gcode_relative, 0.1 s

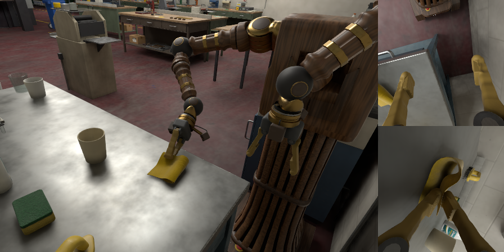R 505 -297 875, 87 20 -45, 44 10 89, 3. L 430 -11 964, -1 0 -100, 0 100 0, 100. Camera 934 76 1335, -70 -49 -52, -60 80 4

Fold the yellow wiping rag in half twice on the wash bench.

T1 G91 G1 X0.0 Y0.0 Z0.0 A0.0 B0.0 C0.0 S4.7
